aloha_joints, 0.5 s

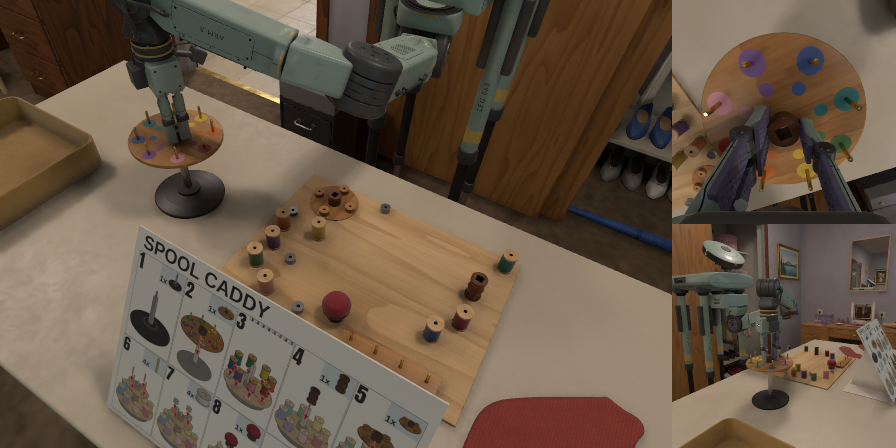R joints -12 105 77 83 76 104 129, 696 -291 177, -1 0 -100, -40 -92 1, 30. Torso joints 592. Base. Camera 1168 325 709, -60 -32 -73, -52 85 5
[-0.204, 1.827, 1.350, 1.449, 1.328, 1.811, 2.251, 0.25, 0.592, 0.000, 0.000, 0.000]

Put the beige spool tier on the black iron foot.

[-0.210, 1.805, 1.367, 1.473, 1.347, 1.786, 2.245, 0.17, 0.592, 0.000, 0.000, 0.000]
